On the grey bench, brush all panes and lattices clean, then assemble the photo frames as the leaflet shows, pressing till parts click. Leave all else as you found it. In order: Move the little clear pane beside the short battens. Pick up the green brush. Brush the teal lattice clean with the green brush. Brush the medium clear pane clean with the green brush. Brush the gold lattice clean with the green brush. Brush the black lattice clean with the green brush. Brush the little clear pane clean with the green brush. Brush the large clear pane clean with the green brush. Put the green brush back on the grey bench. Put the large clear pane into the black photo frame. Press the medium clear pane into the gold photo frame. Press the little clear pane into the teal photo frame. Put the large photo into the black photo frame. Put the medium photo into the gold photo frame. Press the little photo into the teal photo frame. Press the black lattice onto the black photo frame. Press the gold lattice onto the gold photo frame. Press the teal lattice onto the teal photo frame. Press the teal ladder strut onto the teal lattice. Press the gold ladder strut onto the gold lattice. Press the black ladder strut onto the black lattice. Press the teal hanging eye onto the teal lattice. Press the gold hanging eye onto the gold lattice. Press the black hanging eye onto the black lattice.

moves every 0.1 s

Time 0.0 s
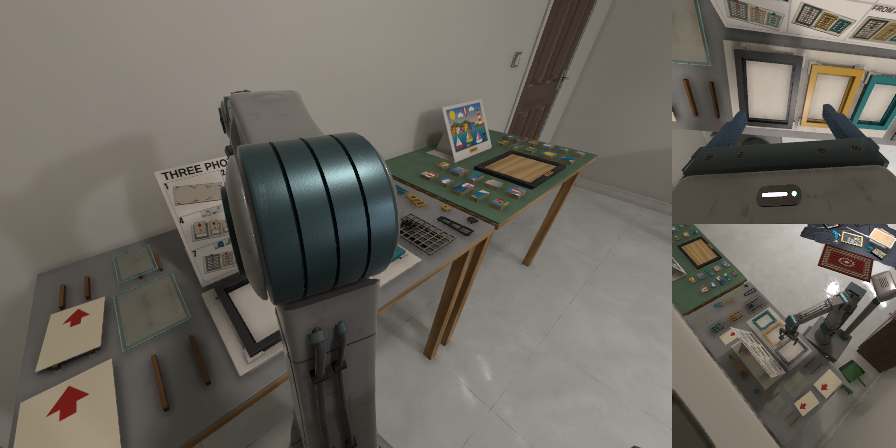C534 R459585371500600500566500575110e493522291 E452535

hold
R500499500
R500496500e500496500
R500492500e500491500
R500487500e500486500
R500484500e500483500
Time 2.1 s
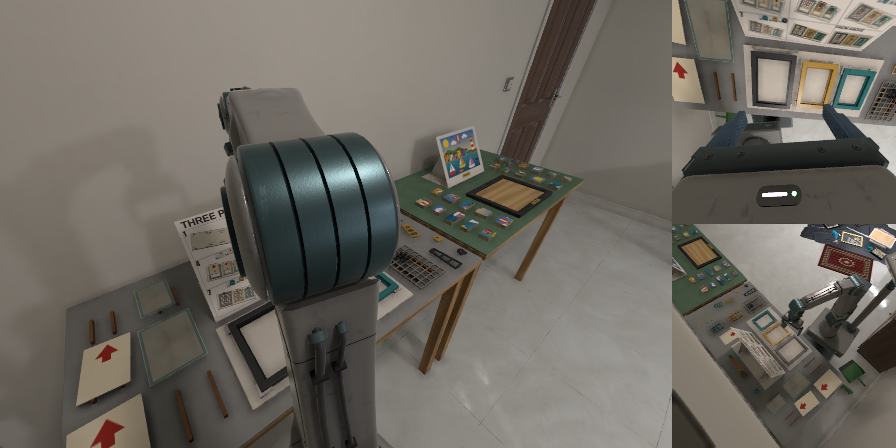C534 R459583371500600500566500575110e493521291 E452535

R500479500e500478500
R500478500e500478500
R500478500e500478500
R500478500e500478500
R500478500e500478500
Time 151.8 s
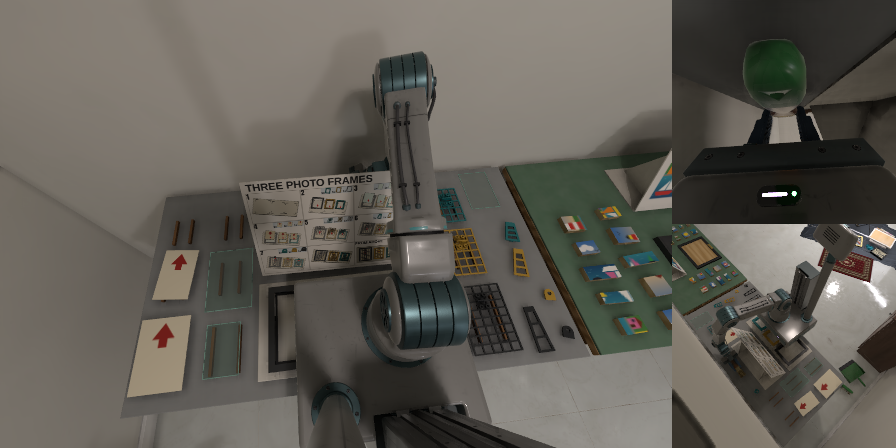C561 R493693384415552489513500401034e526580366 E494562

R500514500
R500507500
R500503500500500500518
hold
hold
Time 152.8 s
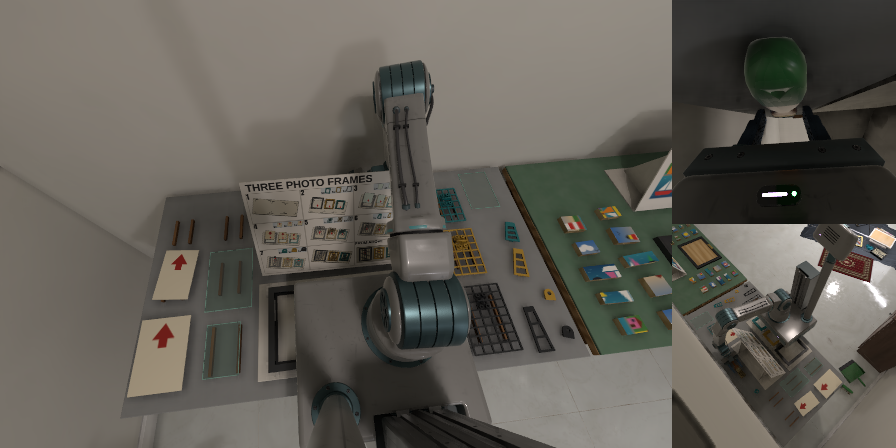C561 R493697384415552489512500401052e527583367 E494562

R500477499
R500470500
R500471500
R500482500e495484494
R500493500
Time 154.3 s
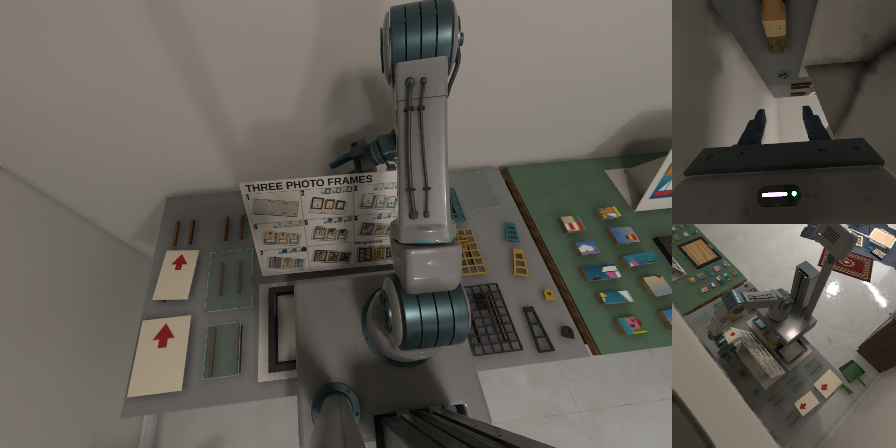C561 R493660382415552490512500401052e525554353 E494562

R500445499e496462469
R499445499500500500461e498464467
R498445499501500500500e499465465
R493446496504499499500
R480452491511497495500
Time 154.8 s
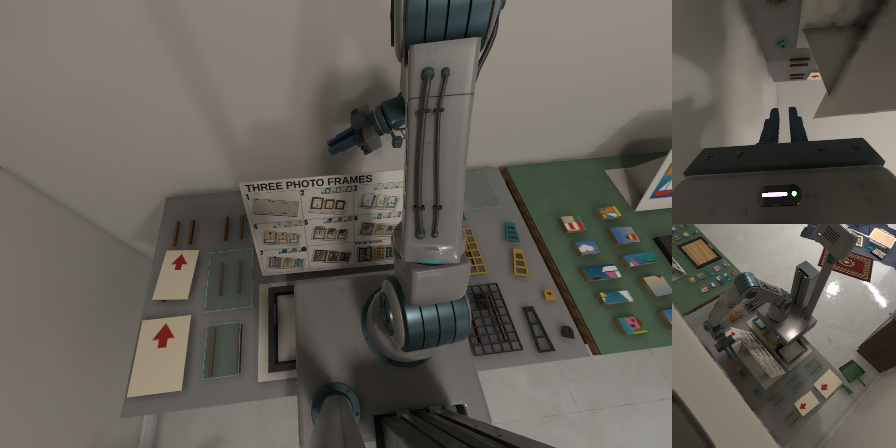C561 R492635381416553491513503401013e524535335 E494562

R467458485518495491500
R458462479522494488500
R456466476523492485500
R456472473523490483500
R455478470523489481500
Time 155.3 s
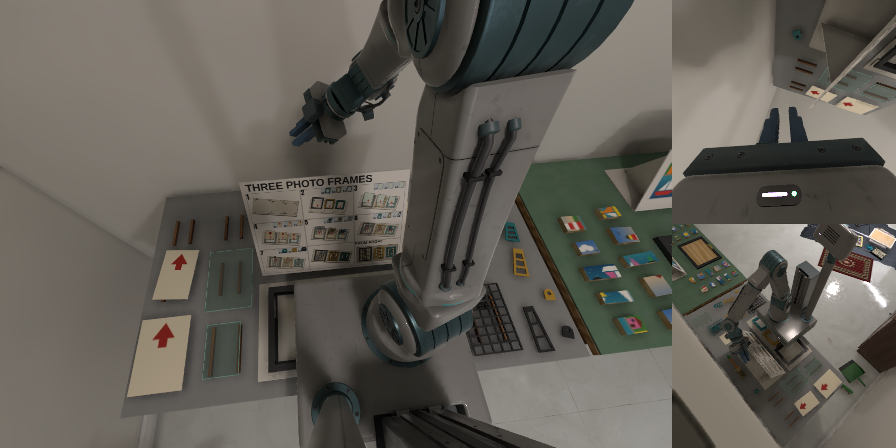C561 R472616371430572504529534410013e521517302 E494562

R455487465522487478500
R456494463520486476500
R458503463517485476500
R460510464514485476500
R461518464511484475500
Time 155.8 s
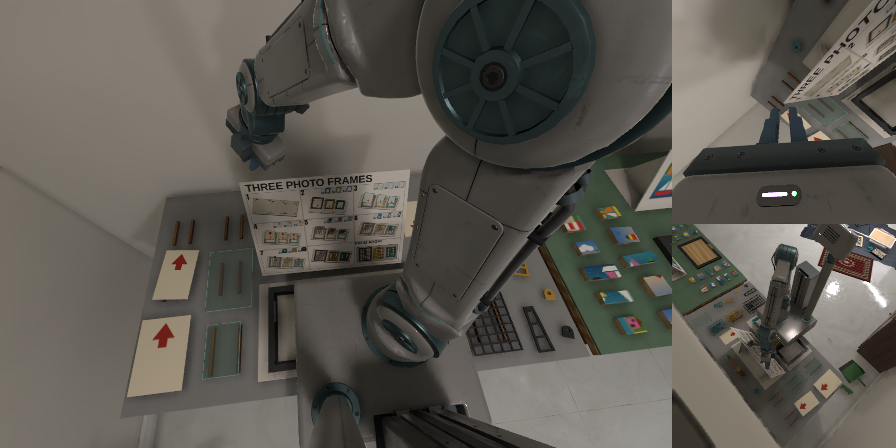C561 R448616350465592519569539439013e521514286 E494562

R462525464508484474500
R464533465506484473500
R466538466504485473500
R468542468501486474500
R470544470499486476500
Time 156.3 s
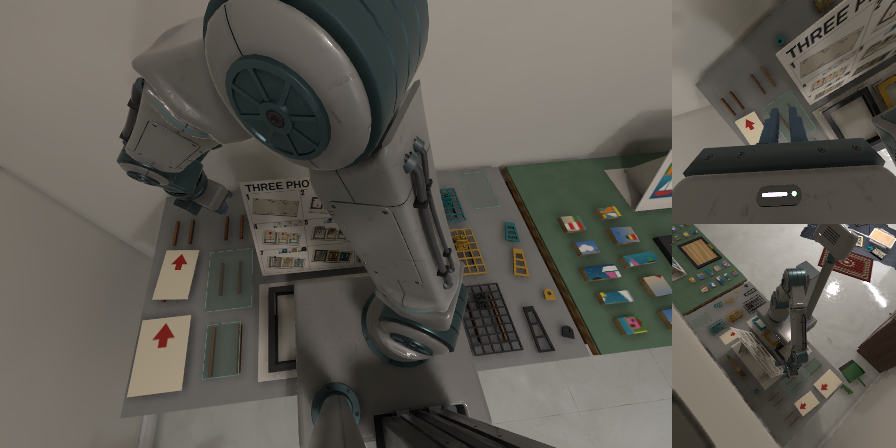C561 R430634332504598521593504463013e495522292 E494562

R472547473497487477500
R472548474495488477500
R472549476494489478500
R473551478493489479500
R474552479492490480500
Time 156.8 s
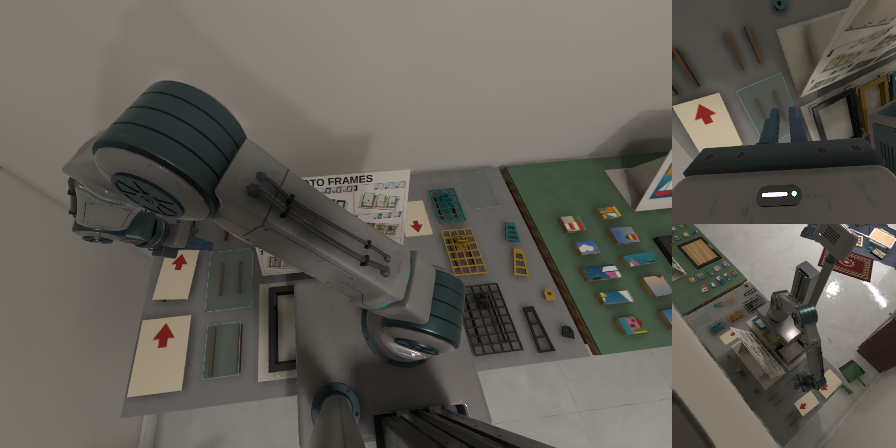C561 R416659319539591516592463485013e462546296 E494562

R475552481492491481500
R475552482491492482500
R476552484490492482500
R478548487491494484500
R480543489492495487500
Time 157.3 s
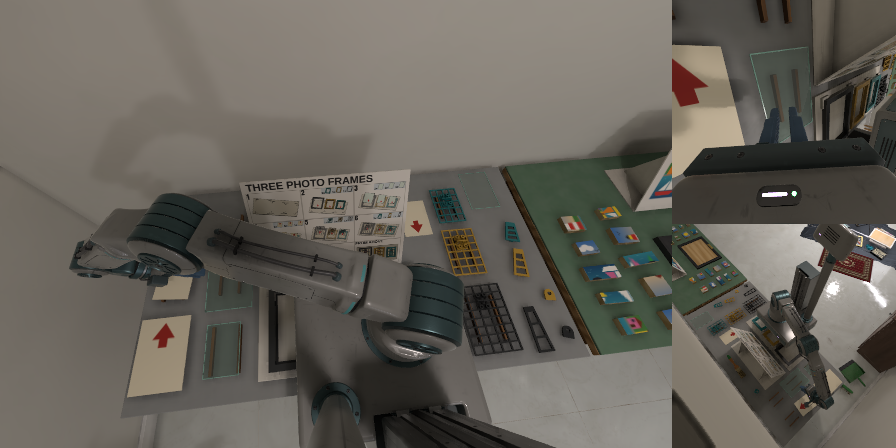C561 R404685311564576510576435505013e441588296 E494562

R487529492494497492500
hold
R499501501500499500500
hold
R500500500500500500500
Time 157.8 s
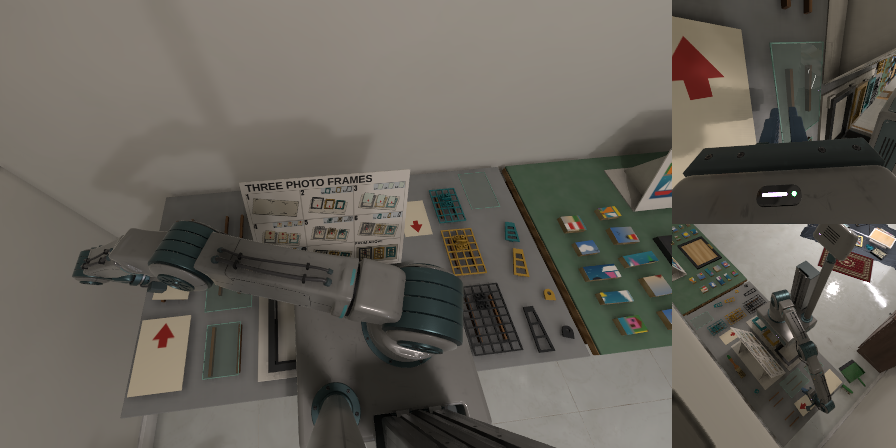C561 R401690309568573509572432509013e438605295 E494562

hold
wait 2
R500500500
hold
hold
R504506501
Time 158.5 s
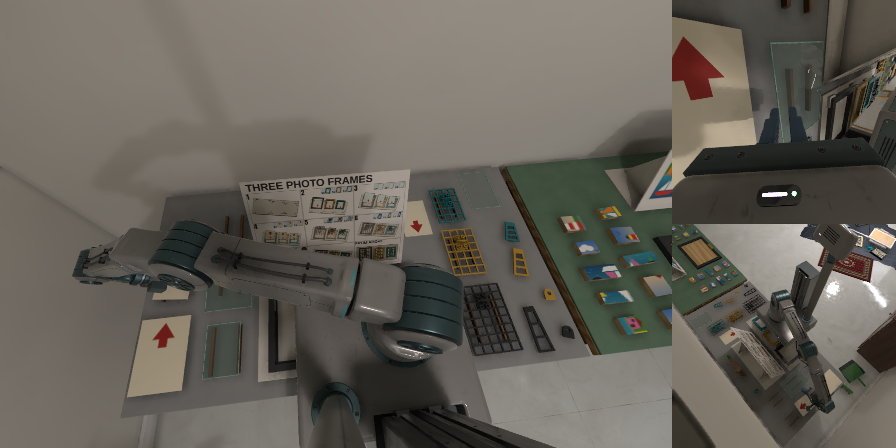C561 R401690309568573508572432509013e438605295 E494562

R507512502
R508514502
R507511501
R506508501
R506506501
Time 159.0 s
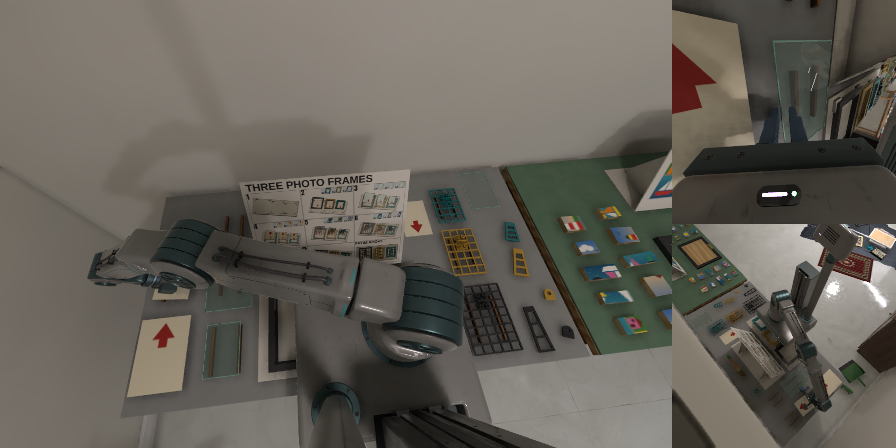C561 R405696310568573508572432509013e438605296 E494562

R507504501
R508503501
hold
hold
hold
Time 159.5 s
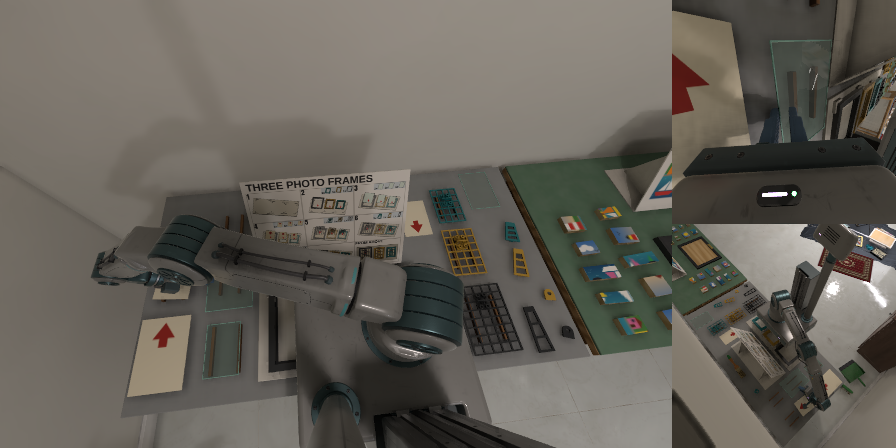C561 R406696310567574508573432509013e438603297 E494562

R504502500501500499497
hold
R502501500500500500497
hold
hold
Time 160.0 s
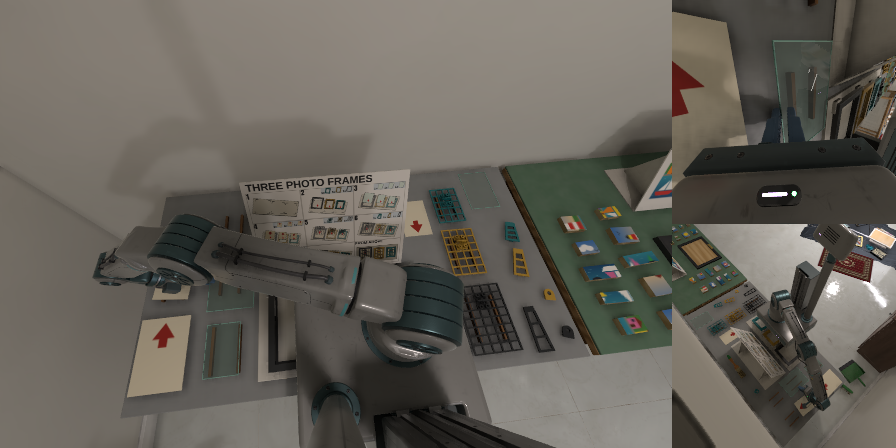C561 R407697310568573508573432509009e438603297 E494562

hold
R501497500500500499500
R502489500501500497500
R503480500501500495500
R505475500501500494497
R508473501501500493500
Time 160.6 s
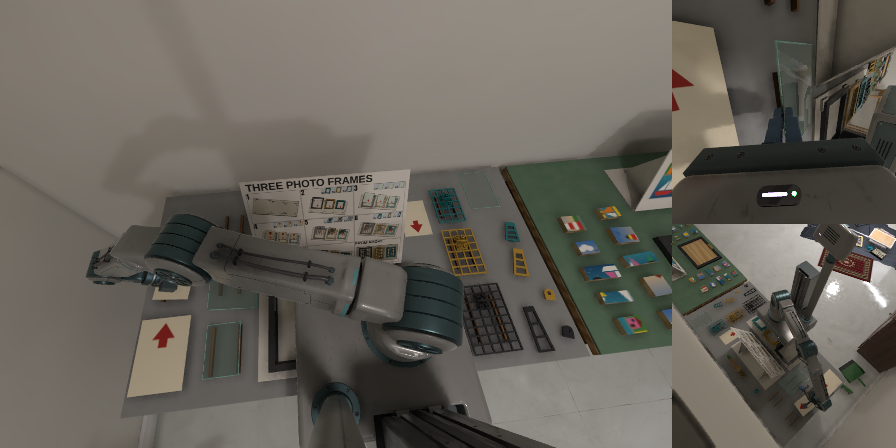C561 R408690310572569509568427508003e438601296 E494562

R512472502501500492500
R511469501501500494500
R507468501500500496500
R503466500
R501466500
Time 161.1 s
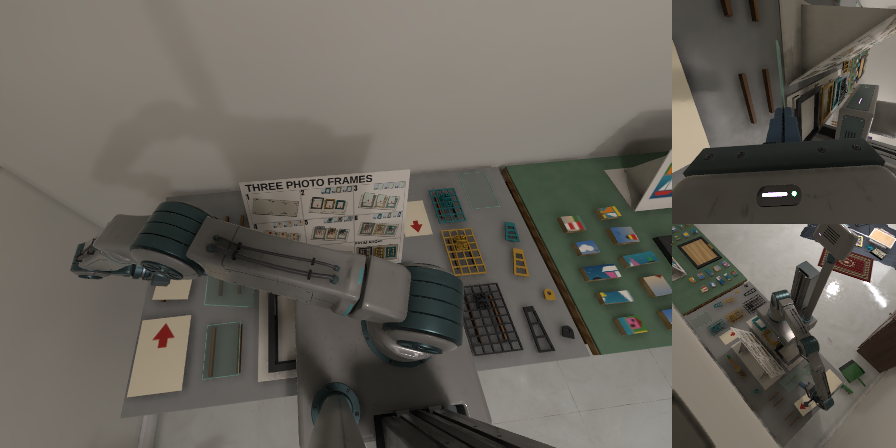C561 R412674311578562510561421508001e440590295 E494562

R500473500
R500486500
hold
hold
R501494483
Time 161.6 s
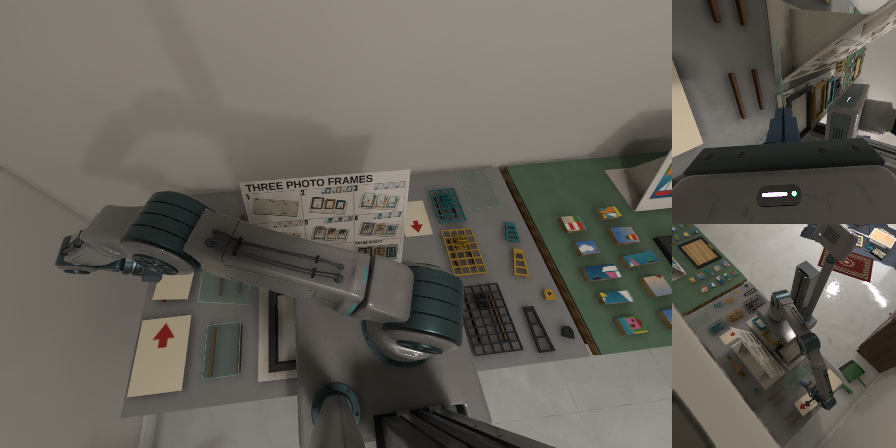C561 R412667311578562510561421508001e441585295 E494562

R502488466500500499500
R503484456
R507485457
R514485458
R524486459500500499500
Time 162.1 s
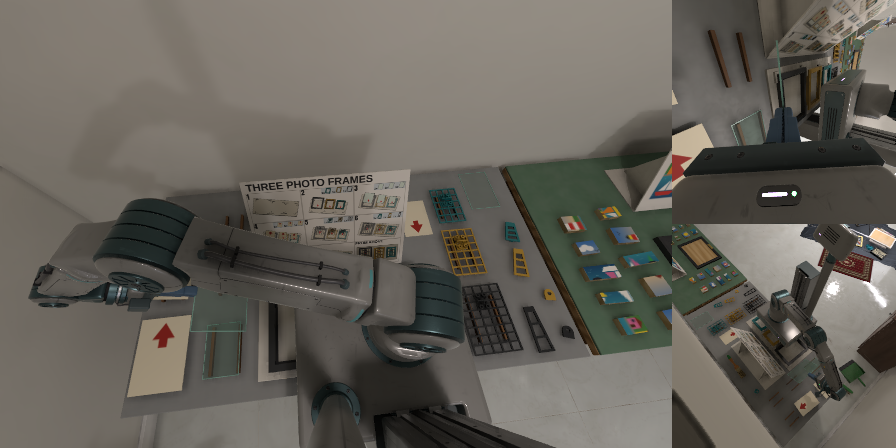C561 R416660291578561510561421508001e442575286 E494562

R537490464
R548495473500500499500
R555502485e518466499
R558509493500500499500e516473503
R557516498e512481504
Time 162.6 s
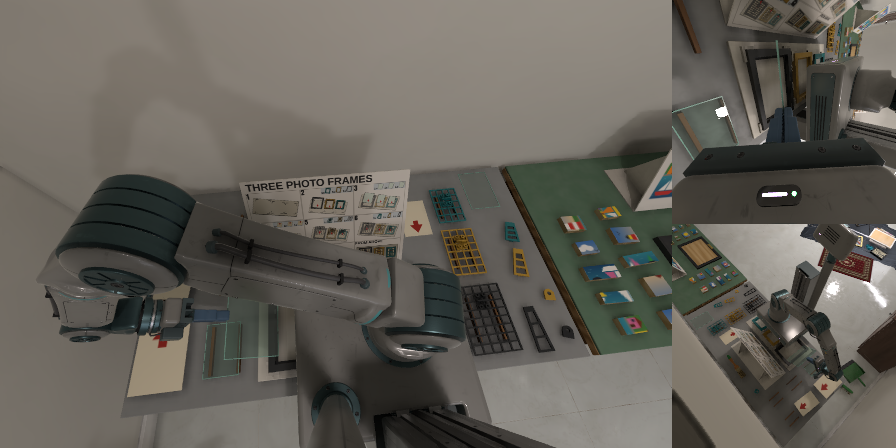C561 R440660279579560511560420507001e450558282 E494562

R554520500
R548522500500500499500
R541521500
R524514500
R509505500
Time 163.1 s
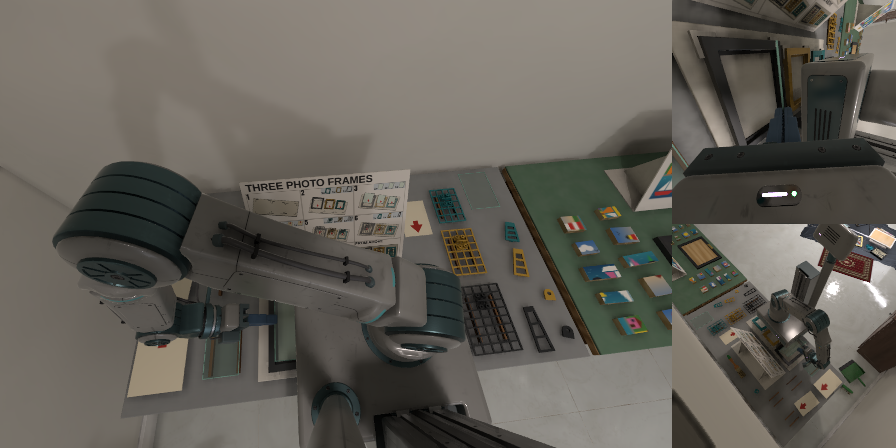C561 R462669279580559511559419507001e452556283 E494562

hold
hold
hold
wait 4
R503501500504500498500
R505503499507501497500
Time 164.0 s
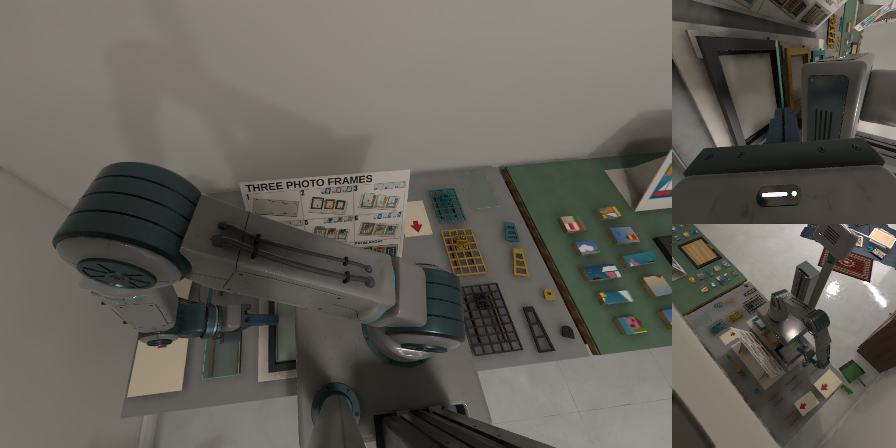C561 R462670279580559512558419506001e452556282 E494562

R505507499506501497500
R503510499
R502507498
R501503495
R501500495
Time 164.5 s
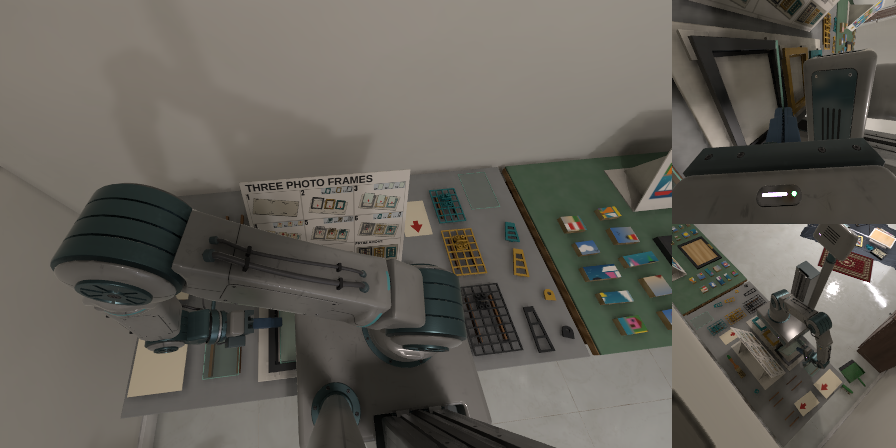C561 R464673278582556514556417501001e449560280 E494562

hold
R500502501498500500500
R501504503496500500500
R501506503495500500500
R501505503495500499500
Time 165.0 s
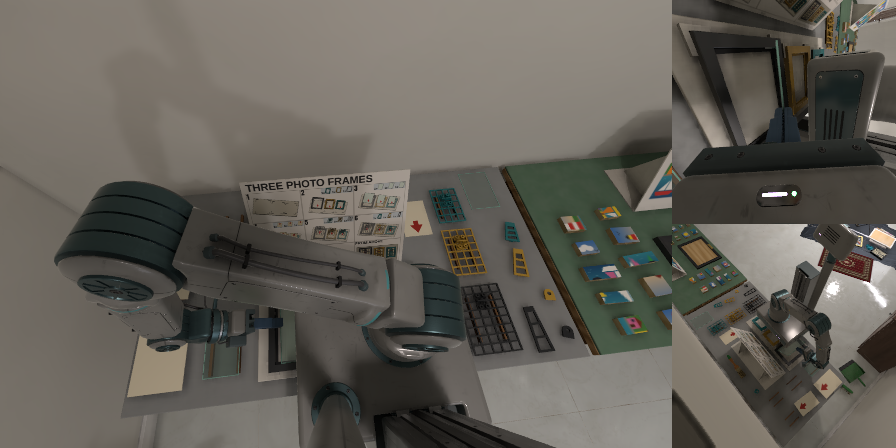C561 R464675278582556512556417505001e449561281 E494562

R501504503
R502502502
R502501501
R501500501500500500508
hold
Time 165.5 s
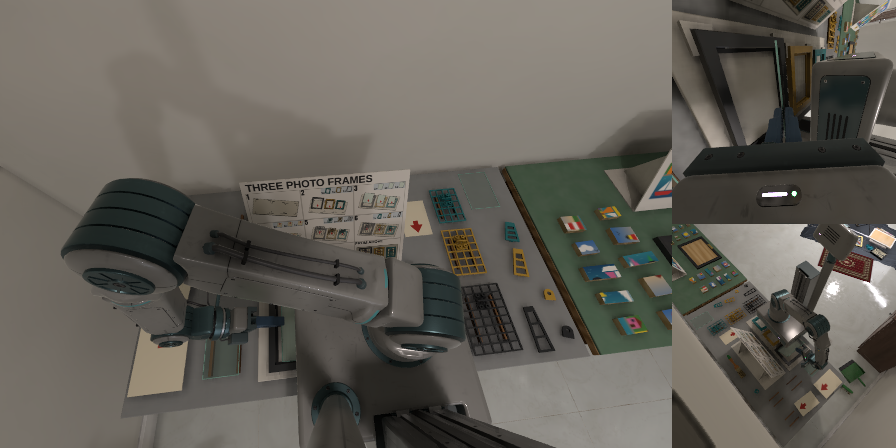C561 R465676279582556511556417507009e448562283 E494562

R500501500500500501500
R498507500499501504500
R496514500499501506500
R494518500499501505500
R492519499500500503500
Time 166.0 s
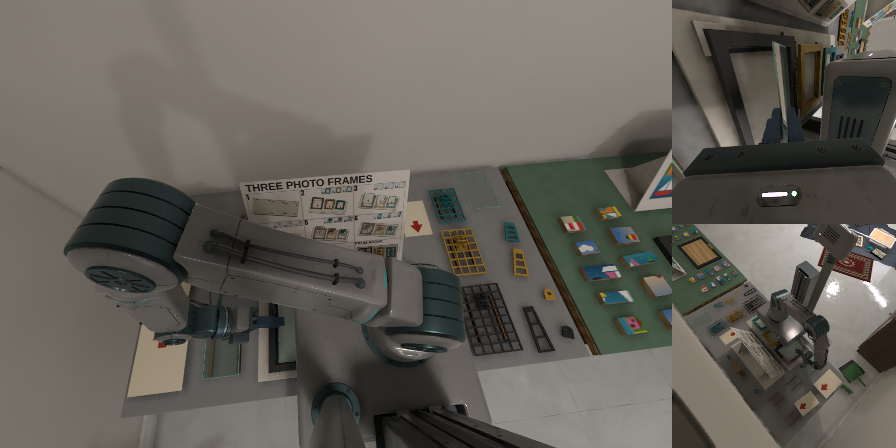C561 R463680279579561509560420507009e447563284 E494562

R492518499500500502500
R493518499500500502500
R494515499500500503500
R495512499
R494505499
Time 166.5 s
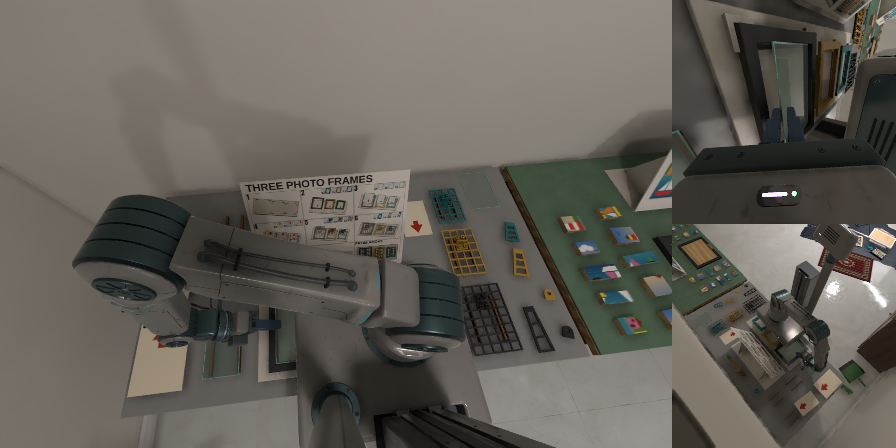C561 R459689279576564509563423507009e444569283 E494562

R494497499
R493490499
R493486499
R494480500
R496474500
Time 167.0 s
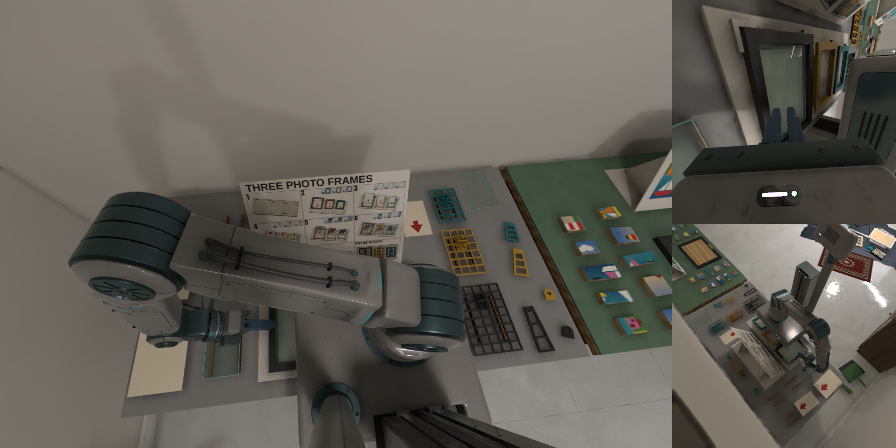C561 R456684278576564509564423507009e446566283 E494562

R497471500
R497472499
R498482500
R499493500
hold
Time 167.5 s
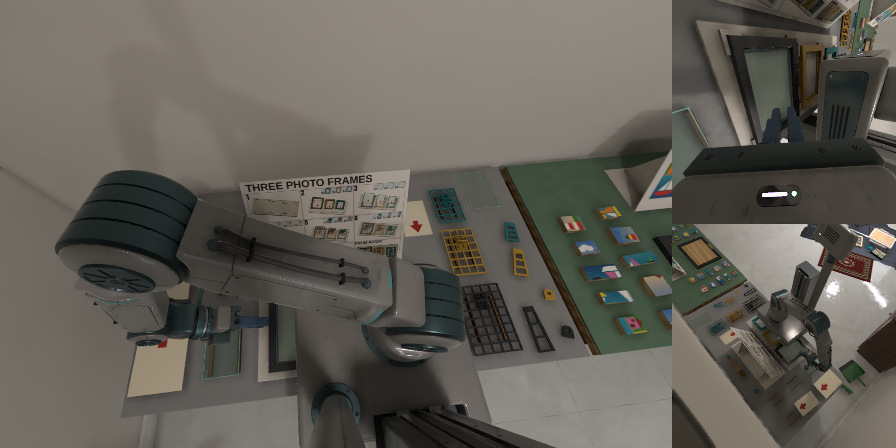C561 R455673278576564509564423507009e450558283 E494562

hold
hold
R496480513499500503500
R493460527499500507500
R495450536499500509500
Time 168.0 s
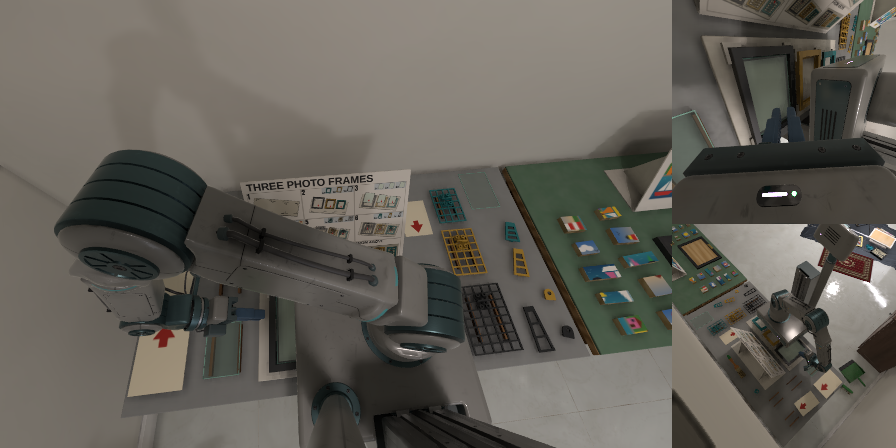C561 R453666283573567509567426508009e456551285 E494562

R501453538499500508500
R508455541499500508500
R517456545499500509500
R524457548499500510500
R526459549499500510500
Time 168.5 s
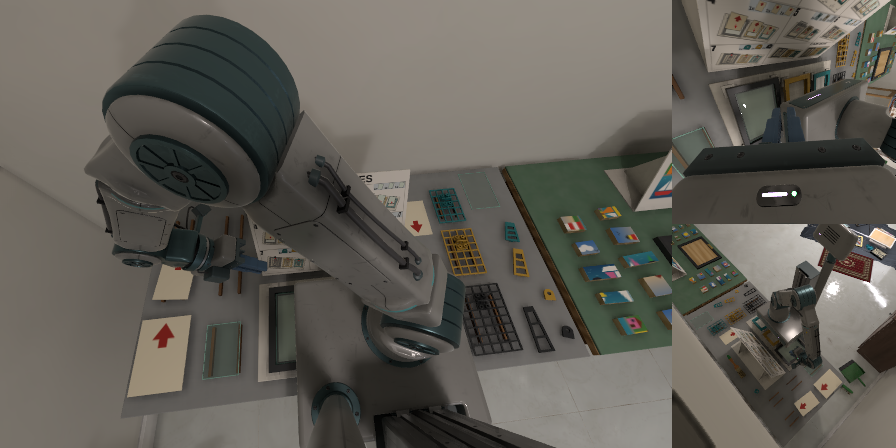C561 R458642305561579507578439509009e479530292 E494562

R528460548499500509500
R530461547499500509540
R536465544500500509540
R542471540500500509540
R550478535499500508540
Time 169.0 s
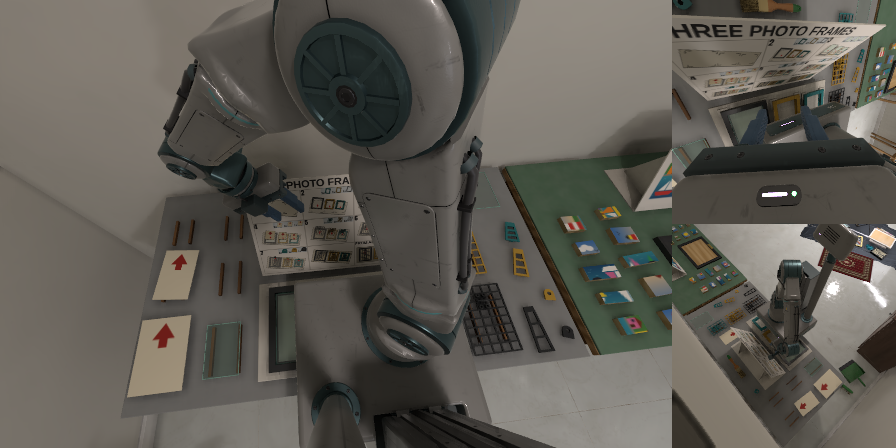C561 R475624329546588505588453510050e507517290 E494562

R556483531499500508540
R563489527500500507529
R568492524500500507500
R570494523499500507500
R570495523499500507500
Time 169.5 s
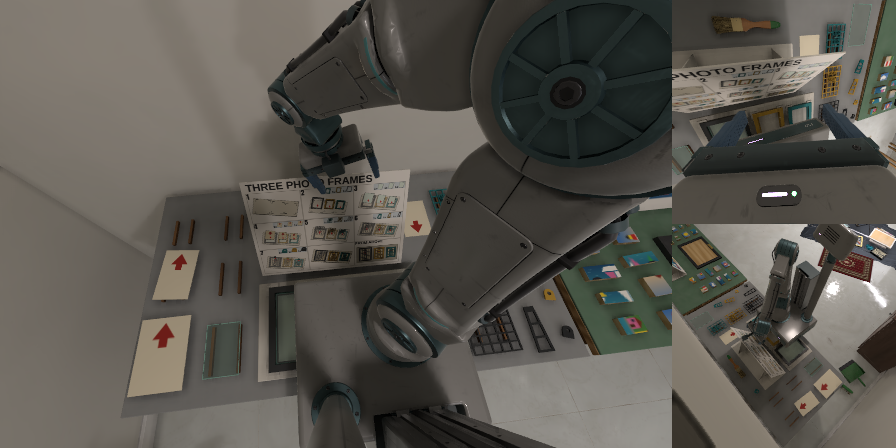C561 R507618343533594503594467511110e528513281 E494562

R570495523500500507500
R571495523500500507500
R571496523500500506500
R569498524499500506500
R566503524499500506500
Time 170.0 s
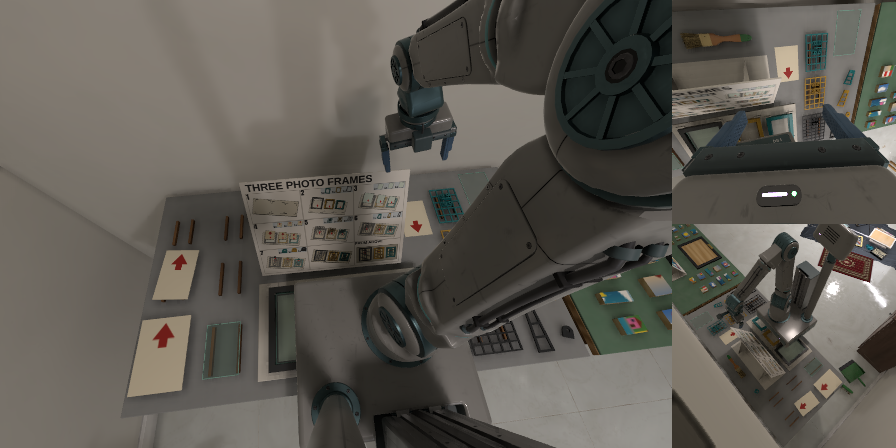C561 R543616355520598502597480511110e534513279 E494562

R563510525500500505500
R560517525500500504500
R557524526500500504500
R554532526500500504500
R552538527500500504500
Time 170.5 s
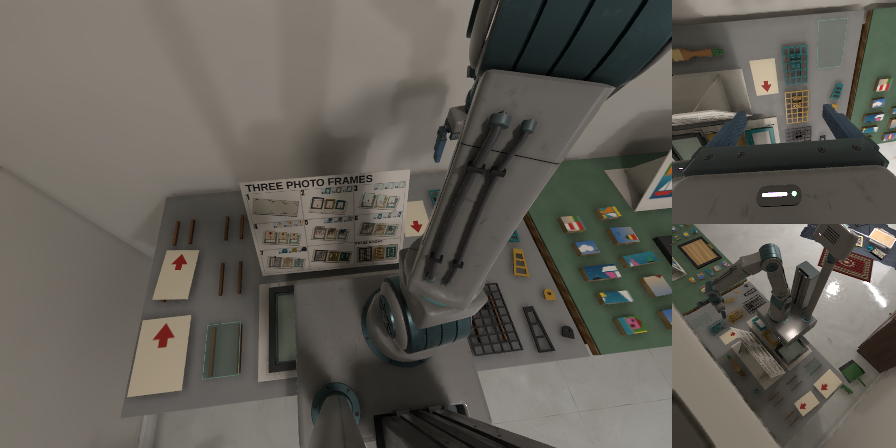C561 R571624366511599501599489512110e531518304 E494562

R548543527500500503500
R546547527500500503500
R545549527500500503500
R545550527500500503500e536543552
R543550527500500503500
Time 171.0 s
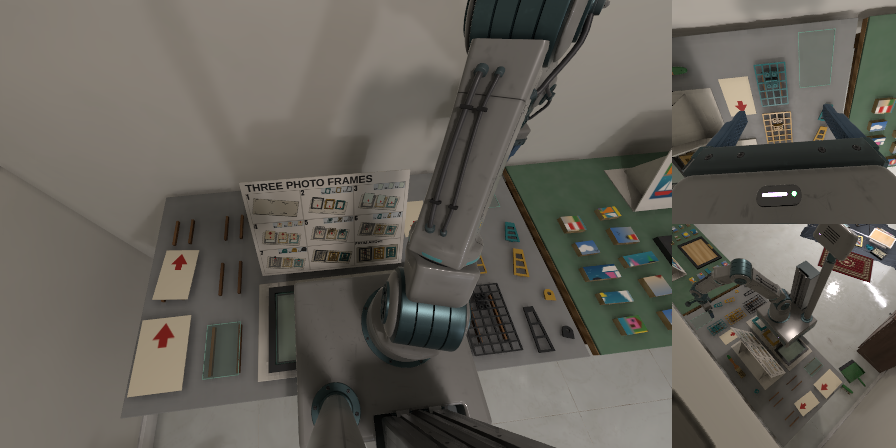C561 R595646379505600500599495511110e545535334 E494562

R541550527500500503500
R536548525500500502500
R530547523500500502500
R522545521
R518545519
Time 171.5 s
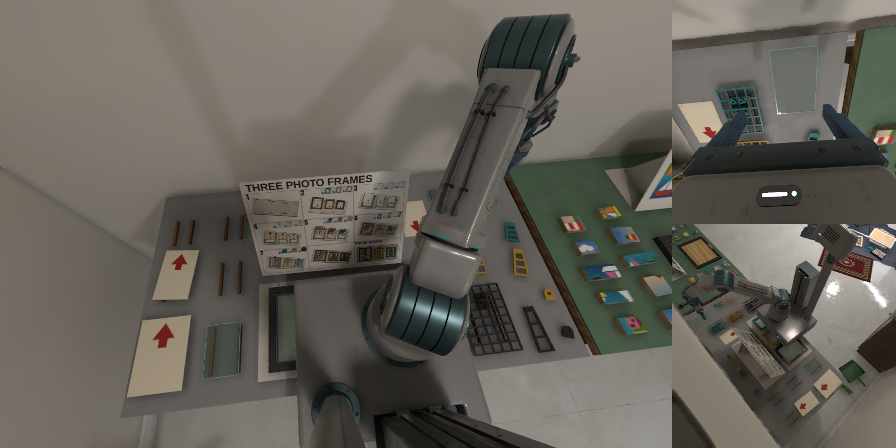C561 R615670391500600499599500511110e563558350 E494562

R515544517
R513541516
R508527511
hold
hold
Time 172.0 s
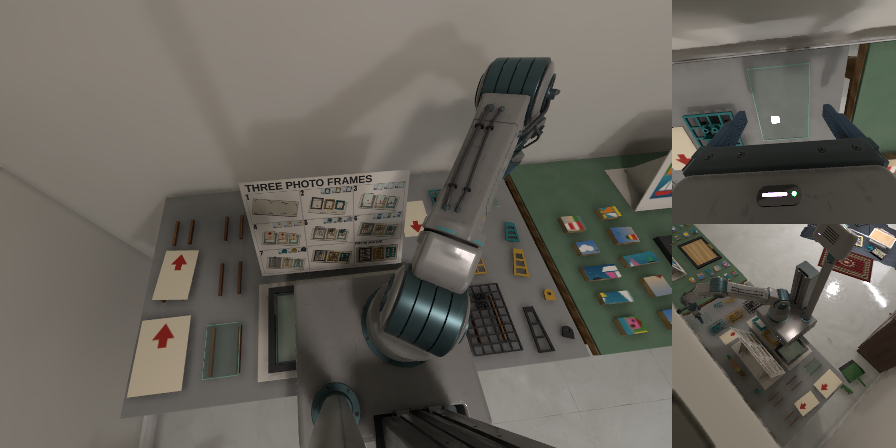C561 R621688398500600499599500511110e570573355 E494562

hold
hold
hold
hold
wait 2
R499511500
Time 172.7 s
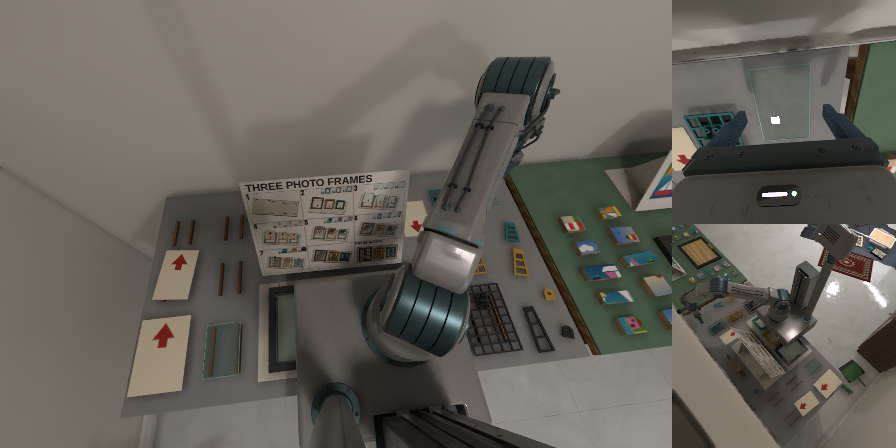C561 R621688398500600500599500511110e570573355 E494562

R498521499
R498525499e501516506
R499521499
R499517499
R500514500
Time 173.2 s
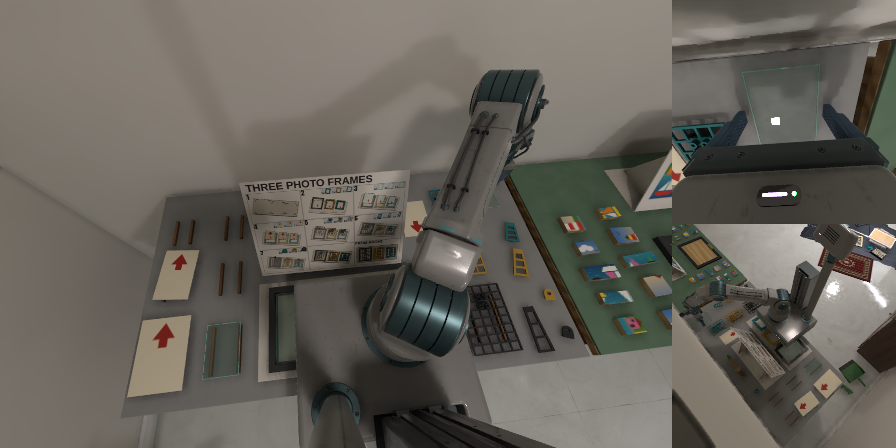C561 R621698398500600500599500511110e571580357 E494562

R500508500
R500503500
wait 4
R500501500500500499486
hold
hold
hold
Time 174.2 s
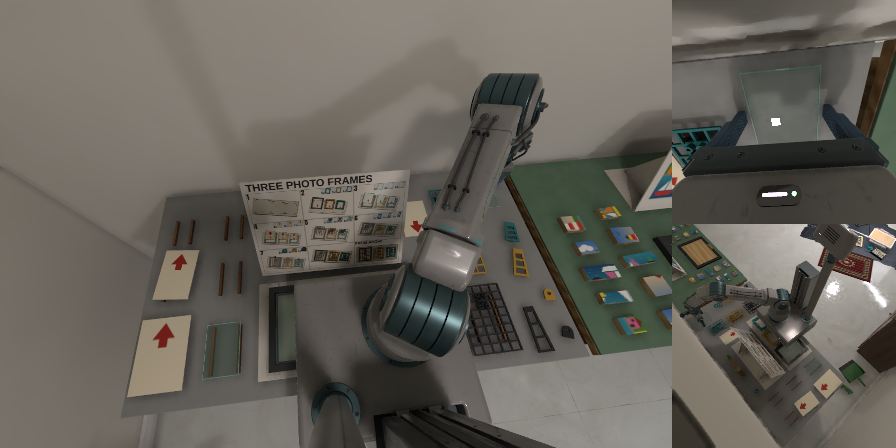C561 R621700398499600500599501511110e572581357 E494562

hold
hold
hold
hold
R500500500500499499496
R500494500
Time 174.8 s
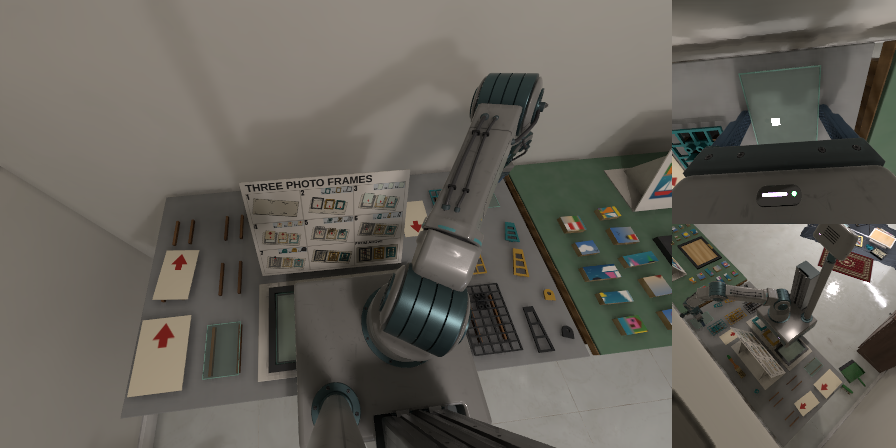C561 R621700398500600500599500512099e571581357 E494562

R500488499500500499490
R500482499
R500481500
R500480501
R500483500
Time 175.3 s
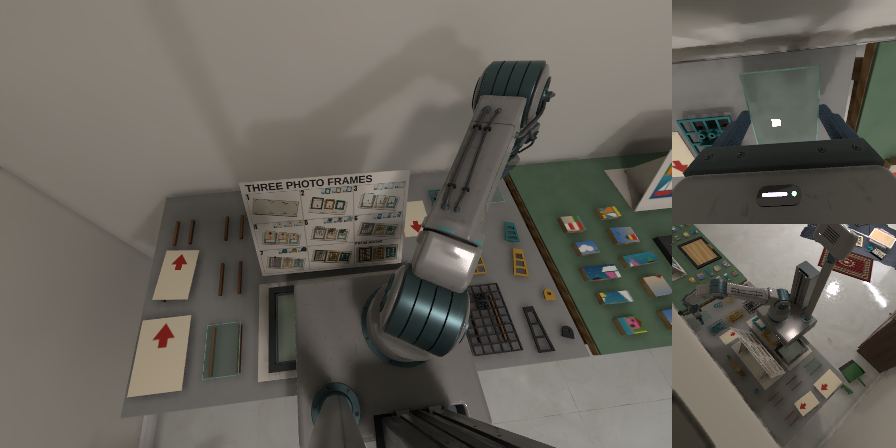C561 R621692398501600500599499511099e570575356 E494562

R500488499
hold
hold
R500500501
hold
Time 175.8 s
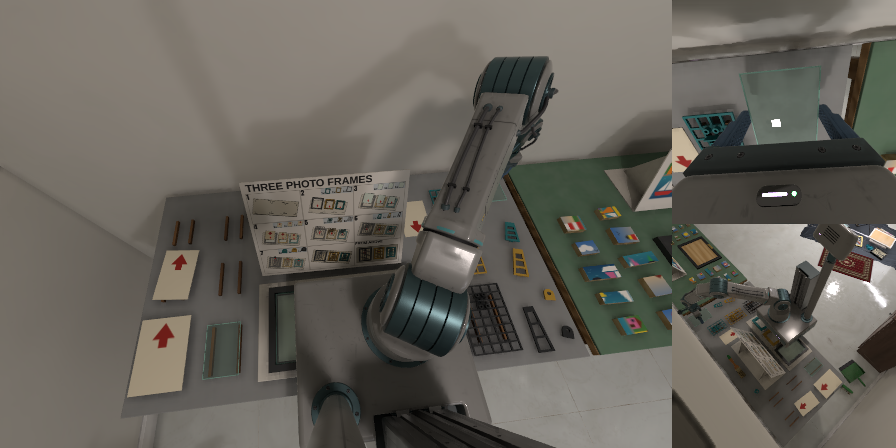C561 R621689398500600500599499511099e569573355 E494562

hold
hold
B495500500
B487500500
B477500500
B467500500
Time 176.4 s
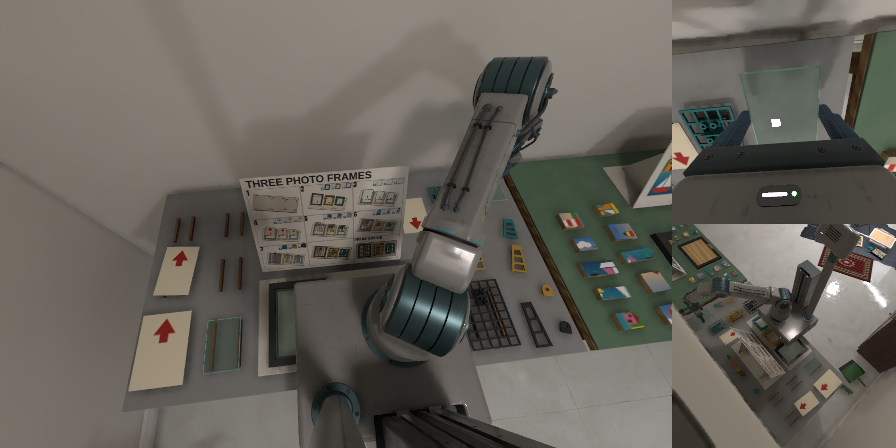C561 R621689398501600500599499512099e569573353 E494562

B458500500
B450500501
B444500501
B438500501
B433500500
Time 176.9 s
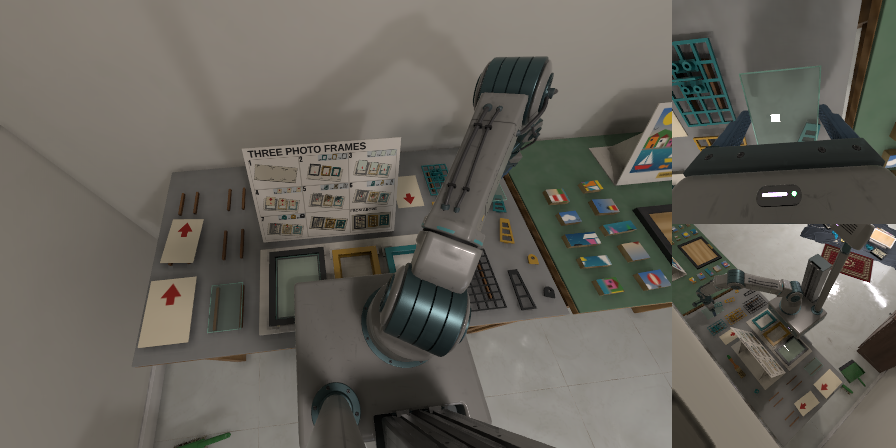C561 R621689398501600500599499511099e569573355 E494562

B429500500
B427500501
B427500501
B427500501
B429500501
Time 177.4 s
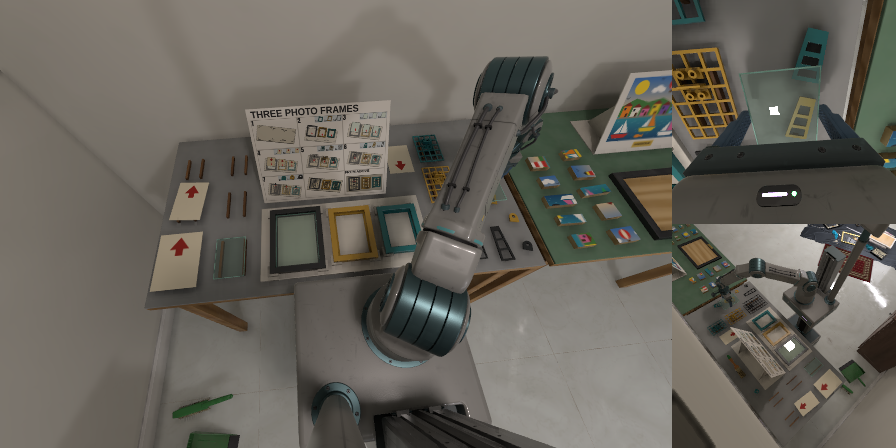C561 R621689398501600500599499511099e569573355 E494562

B433500501
B438500501
B444500500
B450500500
B458500500
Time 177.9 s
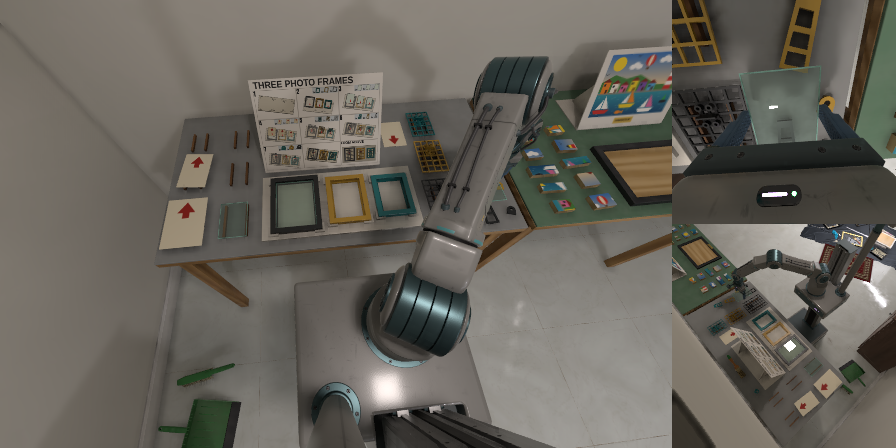C561 R621689398501600500599499511099e569573356 E494562

B467500500
B477500500
B486500500
hold
hold
